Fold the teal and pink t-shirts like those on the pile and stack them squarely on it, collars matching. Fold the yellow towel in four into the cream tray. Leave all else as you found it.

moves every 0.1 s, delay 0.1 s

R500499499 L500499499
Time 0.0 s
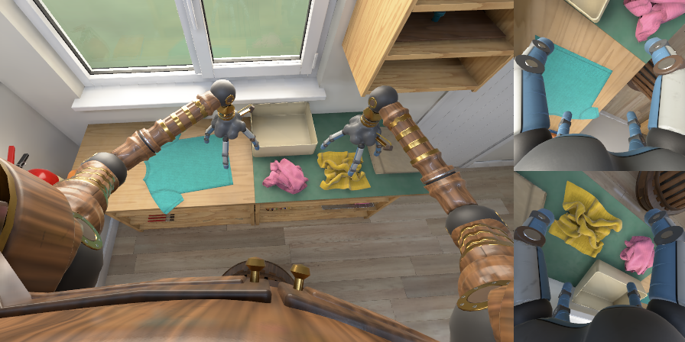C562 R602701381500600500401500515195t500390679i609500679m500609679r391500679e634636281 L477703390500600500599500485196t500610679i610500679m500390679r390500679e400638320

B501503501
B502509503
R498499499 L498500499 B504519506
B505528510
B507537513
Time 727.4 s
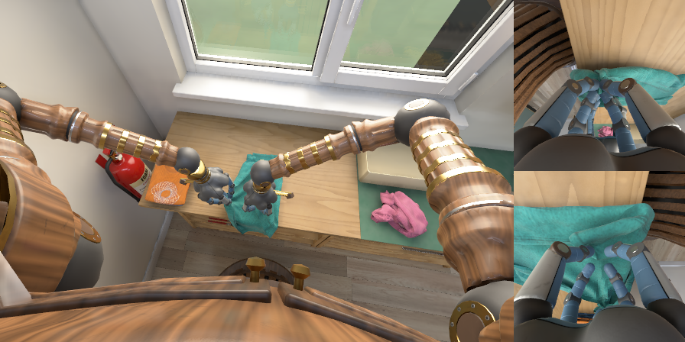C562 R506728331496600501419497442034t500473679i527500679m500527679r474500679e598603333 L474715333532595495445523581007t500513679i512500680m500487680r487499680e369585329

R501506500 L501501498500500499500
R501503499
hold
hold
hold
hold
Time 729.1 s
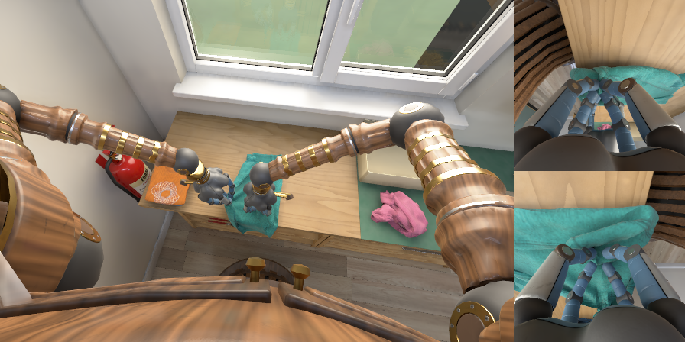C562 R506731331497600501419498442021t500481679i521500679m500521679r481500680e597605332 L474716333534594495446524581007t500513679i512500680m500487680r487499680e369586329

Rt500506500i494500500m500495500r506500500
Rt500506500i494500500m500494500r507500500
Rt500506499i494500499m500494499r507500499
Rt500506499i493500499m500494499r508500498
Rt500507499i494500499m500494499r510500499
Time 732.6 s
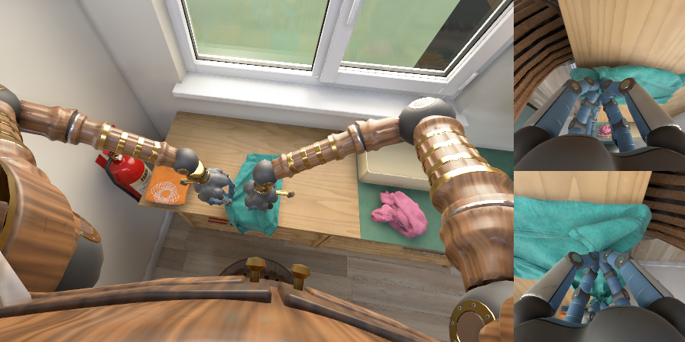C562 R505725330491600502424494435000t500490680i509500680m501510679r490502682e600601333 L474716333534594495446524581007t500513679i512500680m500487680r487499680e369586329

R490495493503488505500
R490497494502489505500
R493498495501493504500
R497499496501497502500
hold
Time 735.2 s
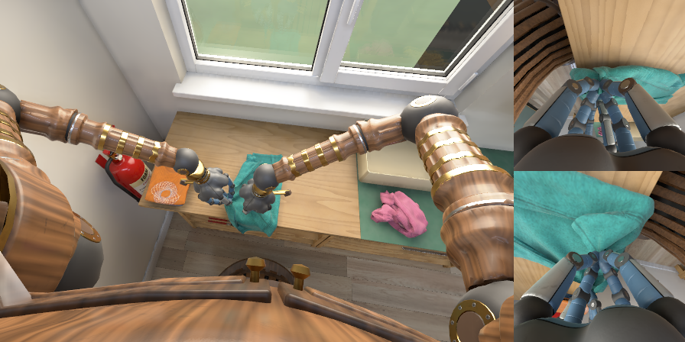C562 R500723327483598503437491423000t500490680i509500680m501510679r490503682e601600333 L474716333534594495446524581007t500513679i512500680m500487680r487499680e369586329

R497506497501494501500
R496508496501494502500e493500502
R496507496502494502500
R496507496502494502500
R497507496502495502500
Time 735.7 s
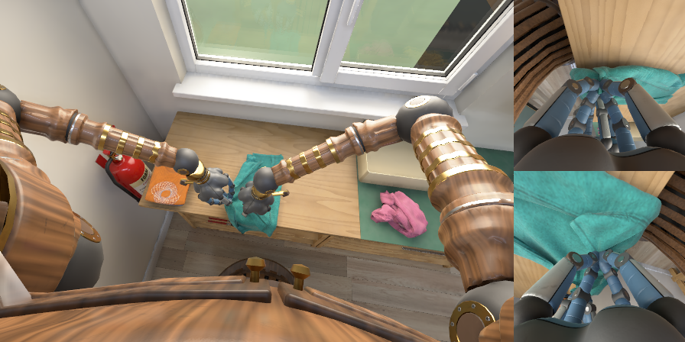C562 R497727326480598503446492417000t500490680i509500680m501510679r490503682e598601333 L474716333534594495446524581007t500513679i512500680m500487680r487499680e369586329

R499504497501497502500
hold
hold
hold
R500500499t500526482i467500474m499468475r540497470
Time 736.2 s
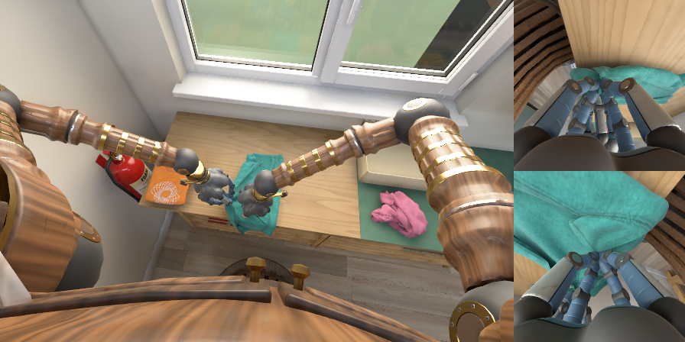C562 R496728325478597504449491414000t500490680i509500680m501510679r490503682e598602333 L474716333534594495446524581007t500513679i512500680m500487680r487499680e369586329

Rt500510492i484500486m499484488r517497488
R501501499t500494497i505500496m499505497r494497497
Rt500487500i513500499m499513500r487497497
Rt500487500i513501501m499514502r486497497
Ri509501502m500509503
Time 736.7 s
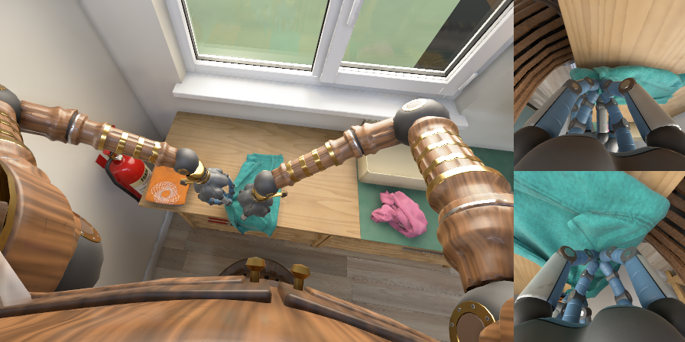C562 R496729325478597504449491414017t500481679i517499677m500517677r483500679e598603333 L474716333534594495446524581007t500513679i512500680m500487680r487499680e369586329

Rt500498500r496500500
Rt500501500
Rt500504499i496500498m500495498r503501499
Rt500508496i489500495m500489494r509500495
Rt500500501i501500501m500501500r500500501
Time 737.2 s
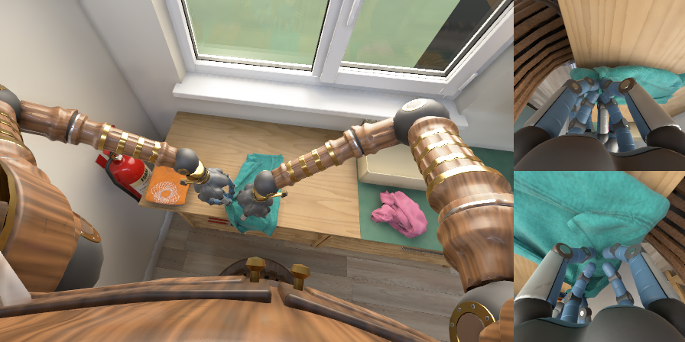C562 R496729325478597504449491414022t500478678i521500678m500520678r478500677e598603333 L474716333534594495446524581007t500513679i512500680m500487680r487499680e369586329

Ri504500502
Rt500496502m500506503r496500503
hold
hold
R501493499500501500500
R501487499500502499500 L501499498500500501500
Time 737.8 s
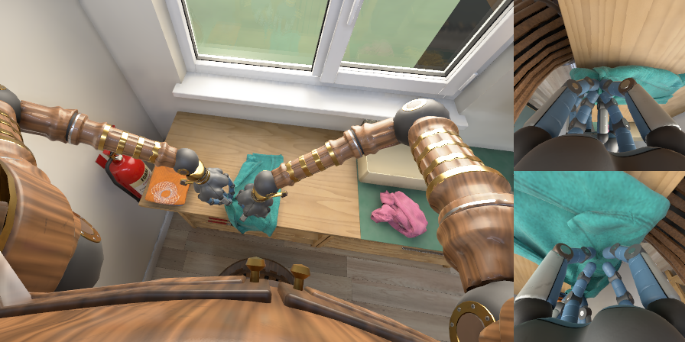C562 R496729325478597504449491414026t500477679i522500678m500522679r477500679e598603333 L474716333534594495446524581007t500513679i512500680m500487680r487499680e369586329

R502483499500502499500 L502498498
R503481500499503499500 L504498498500500501500
R507482501499504499500 L505497498501501502500
R510486501499505499500 L506496498501501503500
R517489501498505498500 L509496498501501504500
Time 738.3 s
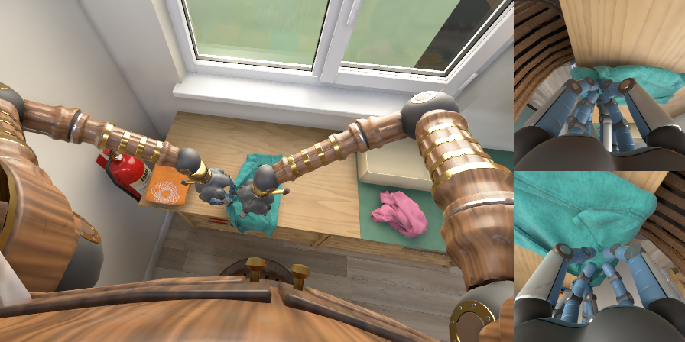C562 R498720326479598504444491417026t500477679i522500679m500522679r477500679e601598334 L475715332532595495446523581007t500513679i512500680m500487680r487499680e370586330

R522490501498505498500 L511495498501501504500
R526491502499505498500 L513495497501502504500
R529493503499505498500 L514495496501502504500
R531494504499505498500e519485496 L516495496502502503500
R530495505499505498500e519484496 L515496497502502503500
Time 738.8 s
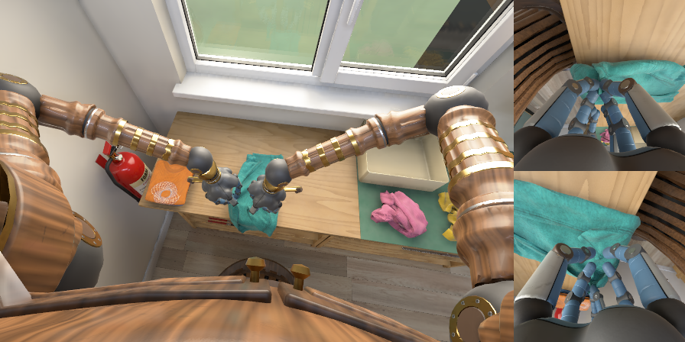C562 R512715328484599503435492424026t500477679i522500679m500522679r477500679e613590331 L482713332525597496447517583007t500513679i512500680m500487680r487499680e378588336

R527496506499505498500e518489494 L514498497501502504500
R525497507498505498500 L514499497501502504500
R524498509499505498500 L514500497501503504500
R523498510499504499500 L514501497501504504500
R523498511499504499500 L514502497502505504500
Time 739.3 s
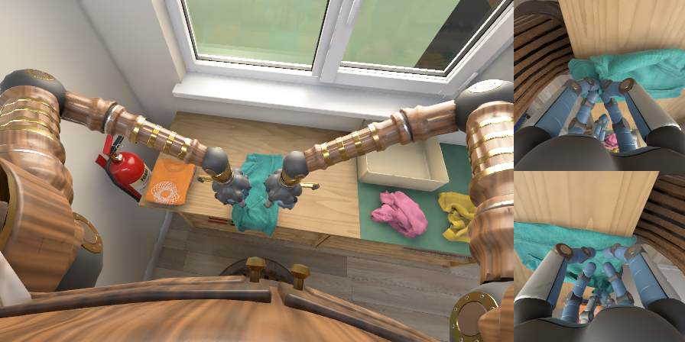C562 R525713332487599503429492430026t500477679i522500679m500522679r477500679e621586328 L488712331518598497449512585007t500513679i512500680m500487680r487499680e386590342

R523498513500505499500 L514503497502505504500
R522498515500505499500 L514503498501505504500
R521498516499504499500 L514504498501505504500
R520499516499504499500 L513505497502504504500
R519499517499505499500e506491498 L512505497502504504500
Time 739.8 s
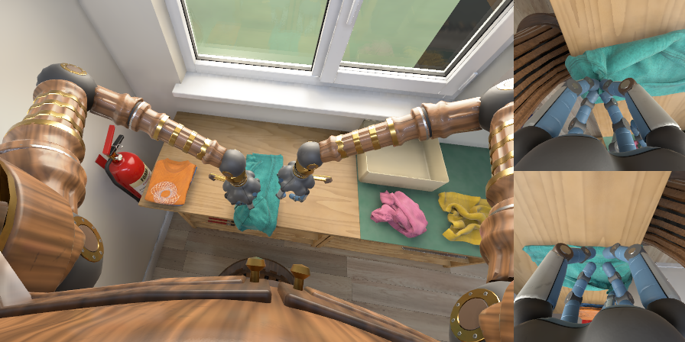C562 R537712340488599502423492437026t500477679i522500679m500522679r477500679e628581325 L495715330511599498457506590007t500513679i512500680m500487680r487499680e400592349

R518499518500504499500e504491499 L512505497501505504500
R516499517500502499500 L512506498501506505500
R516499518 L511507498501507505500
R515499519e508502494 L511508498501507504500
R514499520e509512491 L510509498501507504500
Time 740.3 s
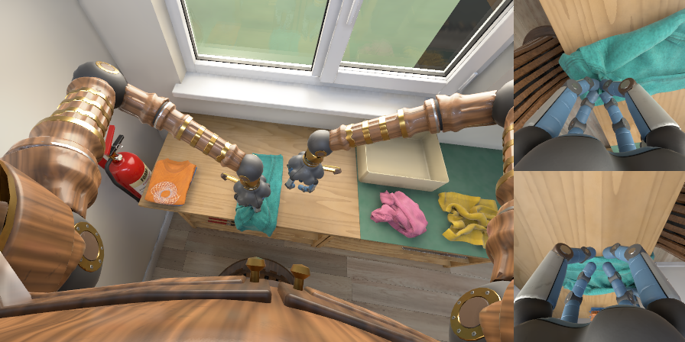C562 R547712350490599501419493441026t500477679i522500679m500522679r477500679e631577324 L501718329502600500466501594006t500513679i512500680m500487680r487499680e414595354

R514499520e506508494 L510510498501507505500
R512499519500500499500e501502499 L509510498501507505500
R510499518e497501502 L508509498501506504500
R507500515e497501502 L505508498501504503500
R504499511 L503506499500503502500
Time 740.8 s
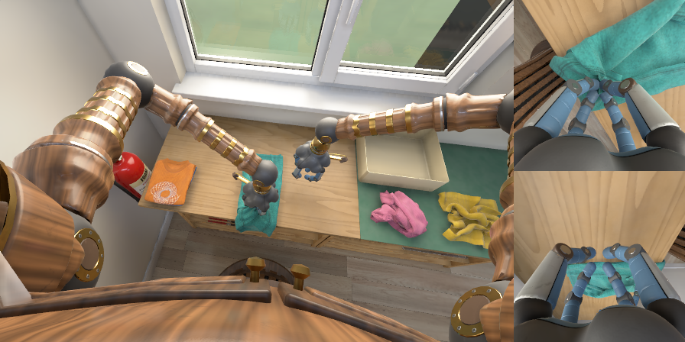C562 R554712361491600501419493441026t500477679i522500679m500522679r477500679e633579321 L506724329493600501479497598006t500513679i513500680m500487680r487499680e429597357

R501499505 L501503499500502501500
L500500499
hold
hold
hold
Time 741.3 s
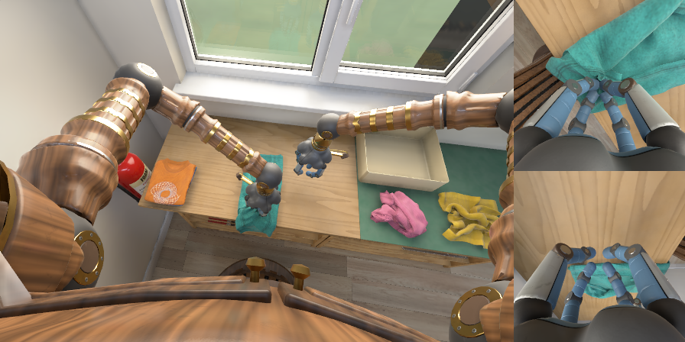C562 R555712365491600501419493441026t500477679i522500679m500522679r477500679e633579321 L507726329491600502482497598006t500513679i513500680m500487680r487499680e432598357

hold
hold
R498499499 L498500500
hold
L499499499
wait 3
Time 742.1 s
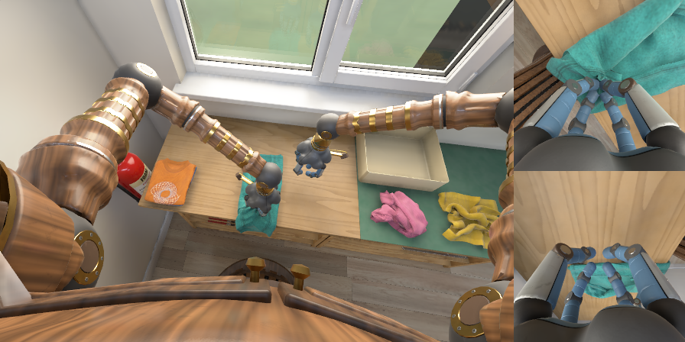C562 R555712365491600501419493441026t500477679i522500679m500522679r477500679e633579321 L507726329491600502481497598006t500513679i513500680m500487680r487499680e432598357

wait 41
L500501499i460500470m500539471r540501470
L501502498t500482487i472500479m500527480r528501479
L501502497t500501496i495500493m500504493r505501493
L501501497t500513499i513500498m500487498r488501498
Lt500515501i515500500m500485500r485501500
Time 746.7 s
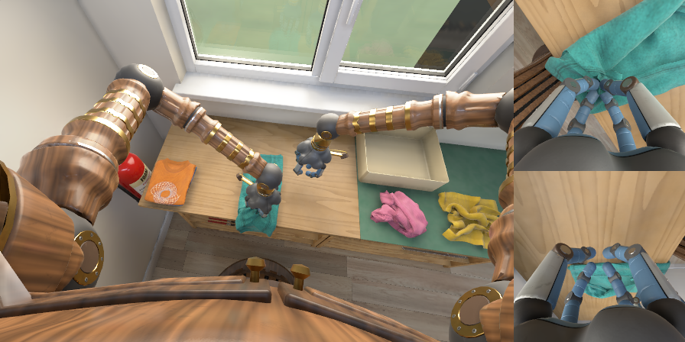C562 R555712365491600501419493441026t500477679i522500679m500522679r477500679e633579321 L508727328491600502481497598010t500515677i514500678m500486678r485500678e433599357

L501500497t500514502i516499502m500484502r485500501
L501500497t500505501i507500501m500493502r493500501
L501499498t500499500r499500501
L501499498t500498500i499500500m500501500r501500500
L501499497
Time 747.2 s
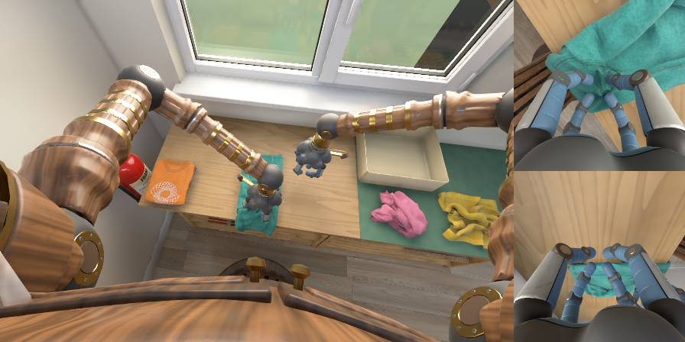C562 R555712365491600501419493441026t500477679i522500679m500522679r477500679e633579321 L508727328491600502482497598038t500528679i529500679m500471679r471500679e433599357

L501500497r501500500
L501499498500499499500
L500493499500495498500
L499487499500491497500
L498484499500489496500
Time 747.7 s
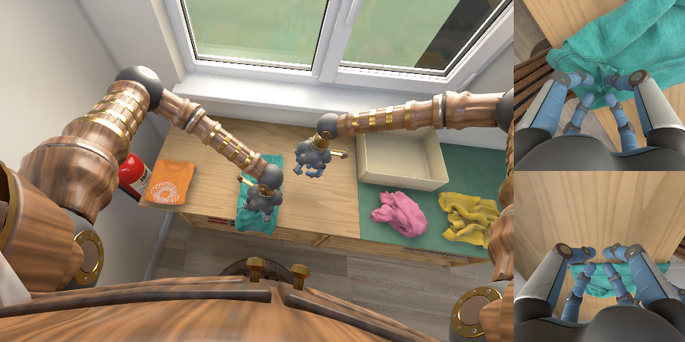C562 R555712365491600501419493441026t500477679i522500679m500522679r477500679e633579321 L509725327493600501476497597037t500528679i528500679m500472679r472500679e432600356

L498485499500489496500
L498485500500489496500
L499486499500490497500
L499491499500494498500
hold
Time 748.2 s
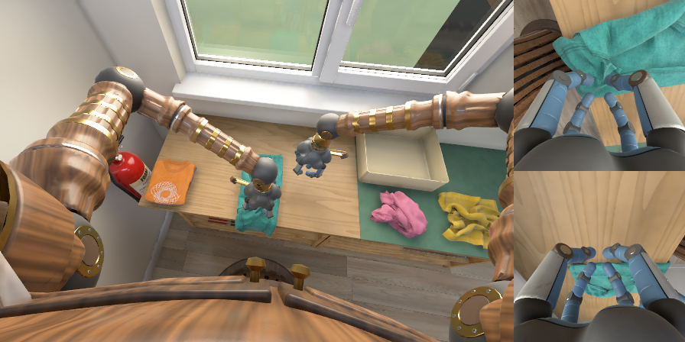C562 R555712365491600501419493441026t500477679i522500679m500522679r477500679e633579321 L509717327500600501458499591037t500528679i528500679m500472679r472500679e422599355

hold
L500500499500500500500
L500500499t500497500i498500500m500502500r503500500
L501502498t500496498i496500498m500504498r505500498
L502506496t500489495i485500493m500515493r515500493
L503510495t500499500i499500500m500501500r502500500
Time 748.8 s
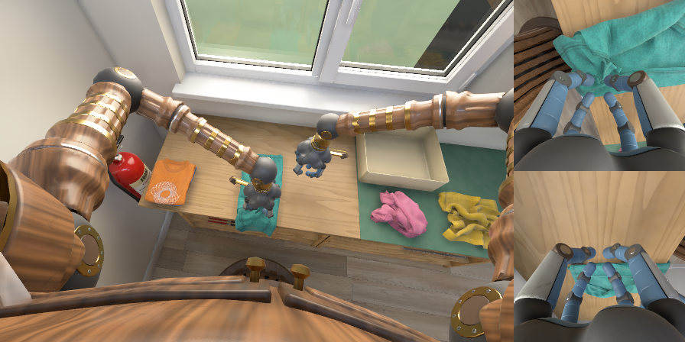C562 R555712365491600501419493441026t500477679i522500679m500522679r477500679e633579321 L510718326500600500457500590030t500524678i525500677m500475677r476500678e422600354

L504513496t500495498i493500497m500507497r508500496
L503515496t500505503i506500504m500494504r493500504
L501515496m500496503r494500503
L500515498i505500503
L500514499
